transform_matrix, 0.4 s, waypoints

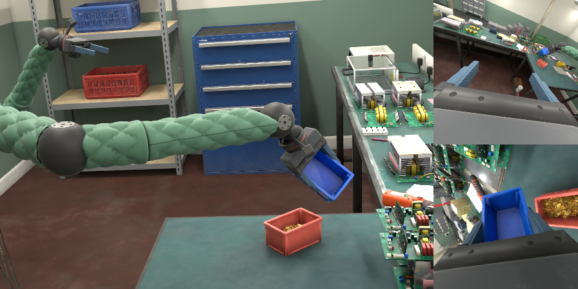R 734 -986 182, 57 -22 -79, -80 10 -60, 81. L 684 80 417, 57 -78 -27, -79 -61 11, 110. Camera -327 -1942 761, 57 76 -32, 78 -62 -8
right matrix: -0.210 -0.797 0.567 0.734 -0.970 0.100 -0.220 -0.986 0.119 -0.596 -0.794 0.182; gripper: 0.081
left matrix: 0.247 -0.787 0.566 0.684 -0.147 -0.608 -0.781 0.080 0.958 0.110 -0.266 0.417; gripper: 0.110

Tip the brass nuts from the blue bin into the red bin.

right matrix: -0.286 -0.880 0.378 0.755 -0.890 0.097 -0.446 -0.992 0.356 -0.464 -0.811 0.181; gripper: 0.072
left matrix: 0.246 -0.787 0.566 0.684 -0.146 -0.607 -0.781 0.080 0.958 0.109 -0.264 0.417
